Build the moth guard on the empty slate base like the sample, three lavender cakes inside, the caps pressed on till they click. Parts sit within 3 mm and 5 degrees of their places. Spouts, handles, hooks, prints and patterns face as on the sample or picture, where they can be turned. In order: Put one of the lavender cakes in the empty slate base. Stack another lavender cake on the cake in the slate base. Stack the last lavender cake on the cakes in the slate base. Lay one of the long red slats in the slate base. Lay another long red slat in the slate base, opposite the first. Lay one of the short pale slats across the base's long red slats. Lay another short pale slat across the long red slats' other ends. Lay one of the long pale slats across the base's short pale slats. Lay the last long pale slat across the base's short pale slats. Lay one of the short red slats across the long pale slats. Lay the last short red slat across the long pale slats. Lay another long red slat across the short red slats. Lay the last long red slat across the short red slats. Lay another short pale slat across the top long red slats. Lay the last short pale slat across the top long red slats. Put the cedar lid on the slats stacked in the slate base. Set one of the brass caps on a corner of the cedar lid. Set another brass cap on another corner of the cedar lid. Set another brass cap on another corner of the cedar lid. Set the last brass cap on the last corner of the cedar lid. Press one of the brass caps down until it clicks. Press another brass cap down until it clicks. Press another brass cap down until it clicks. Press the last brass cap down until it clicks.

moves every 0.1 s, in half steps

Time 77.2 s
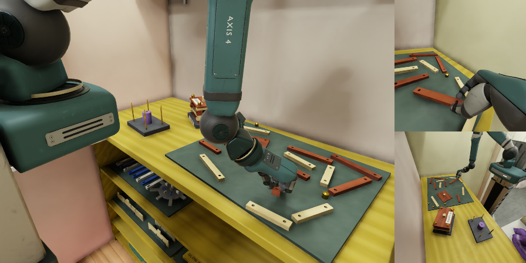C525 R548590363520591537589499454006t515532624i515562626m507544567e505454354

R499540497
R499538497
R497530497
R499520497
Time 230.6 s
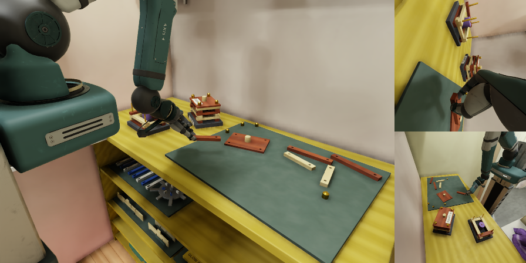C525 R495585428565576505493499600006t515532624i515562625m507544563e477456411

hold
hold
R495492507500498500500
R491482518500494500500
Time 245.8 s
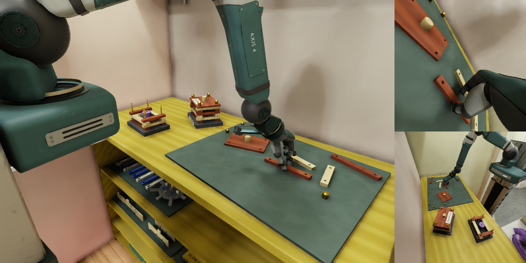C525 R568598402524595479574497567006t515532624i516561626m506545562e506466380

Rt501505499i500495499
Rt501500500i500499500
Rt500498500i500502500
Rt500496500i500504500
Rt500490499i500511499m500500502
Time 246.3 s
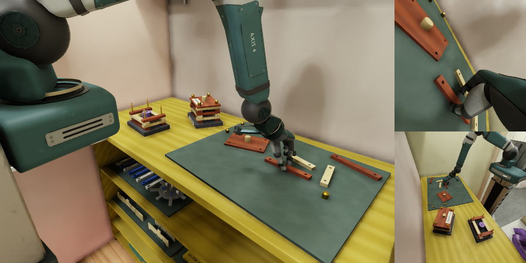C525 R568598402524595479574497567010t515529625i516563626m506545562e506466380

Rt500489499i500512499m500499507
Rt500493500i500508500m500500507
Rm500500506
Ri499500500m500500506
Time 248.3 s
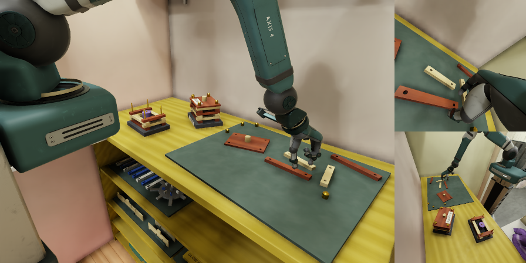C525 R576591393503600496595499531024t515520624i515574625m507544574e507462372

hold
R501500498500500500500
hold
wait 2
R499514502
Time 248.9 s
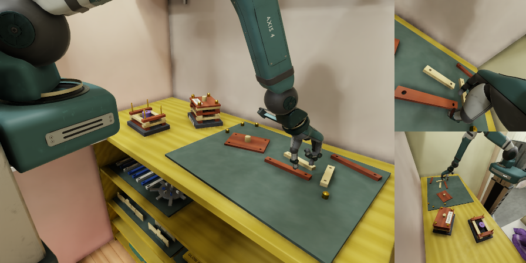C525 R576591393503600497595499530024t515520624i515574625m507544574e507462371

R499528502
R497534497502502501500
R489530489506508502500
R478518479512518503500
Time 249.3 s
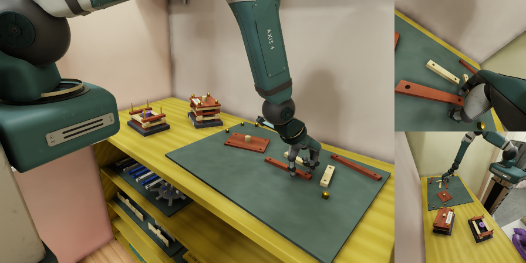C525 R575597392502600498596499528024t515520624i515574625m507544574e509466372

R468508472516528502500
R460500469521532502500i500499500
R457500472521532502500
R454500475521530502500
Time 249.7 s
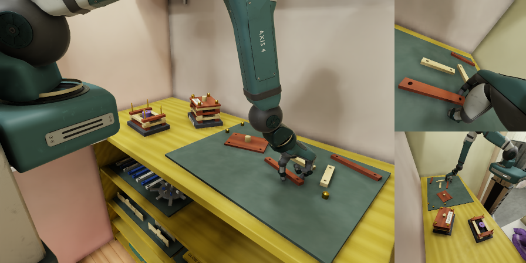C525 R568598387501599512600498506024t515520624i515574625m507544574e509464369

R450502478522530500500
R449502482522530498500
R447502488523528496500
R448500495523526496500
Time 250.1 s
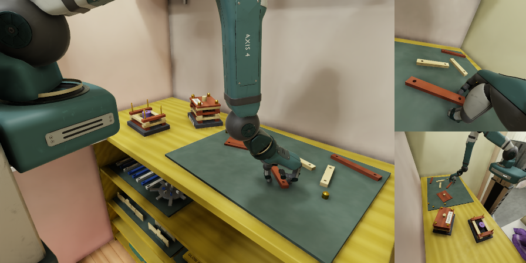C525 R555598383507595530598498482024t515520624i515573625m507544574e508463367

R451500498523522496500
R463502501517516496500
R478502502510510497500
R490502503504504500500
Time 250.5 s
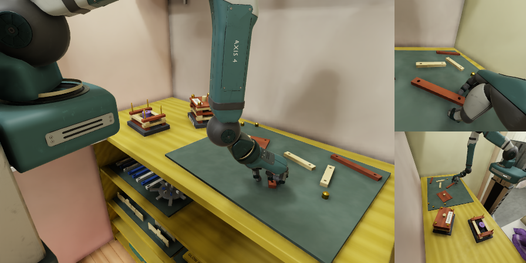C525 R549598384513591539596499471024t515520624i515573625m507544574e509464367

R497502501
R500500500500500500500
R500500500
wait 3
R499500497t500505500i500495500
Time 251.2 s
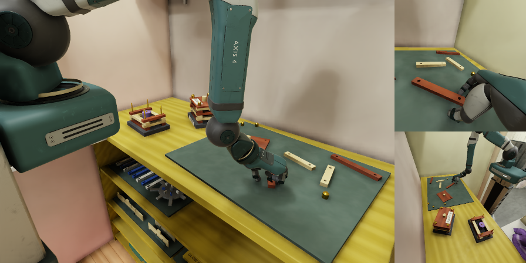C525 R549598384513591539596499471024t515520624i515573625m507544574e509464367

R498500493500502500500
Rt500505500i500495500
Rt500505500i500495500
Rt500504500i500495500
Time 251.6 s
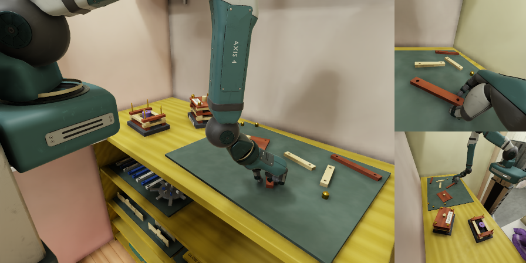C525 R549598383513591539595499470014t515526624i515567625m507544574e509464367

Rt500504500i500495500
Rt500504500i500495500
Rt500504500i501495500
Rt500504500i501495500
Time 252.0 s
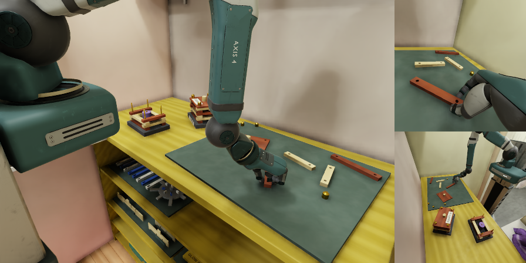C525 R549598383513591539595499470008t515530625i515562626m507544574e509464367

Rt500501499i500498499
Rt500505498i500495498m500500499
Rt500509497i501492497m500500497
hold
Rt501508498m500500497
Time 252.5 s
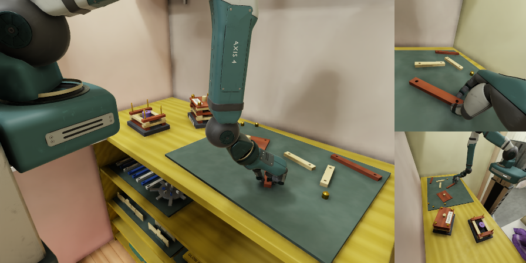C525 R549598383513591539595499470007t515531624i515561625m507544572e509464367

Rm500500497
Rm500500497
R500498500m500500497
R500486500
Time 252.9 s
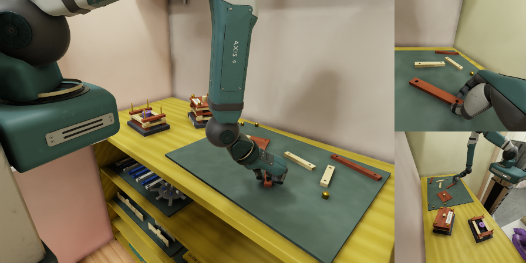C525 R549598383513591539595499470007t515531624i516561625m507544568e509464367

R500470500m500500497
R498452499
R500442500
R500450500m500500497
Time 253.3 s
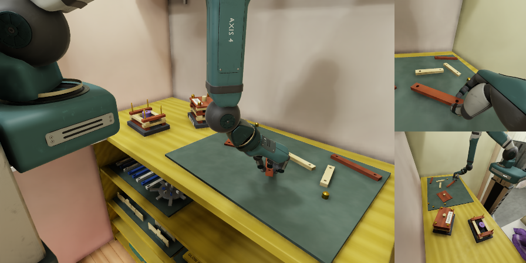C525 R549587383514591539595499470007t515531624i516561625m507544565e504455366

R499468502
R499486502
hold
hold
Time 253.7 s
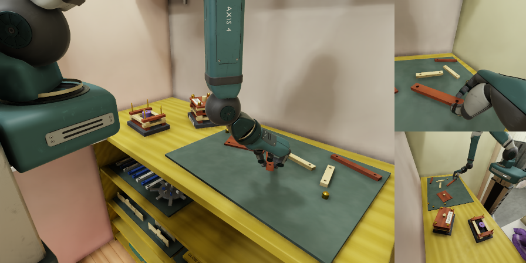C525 R549585383513591539595499470007t515531624i516561625m507544563e502451365

R492496510500498500500
R483492521500494500500
R469486541503490499500
R453480559503486499500
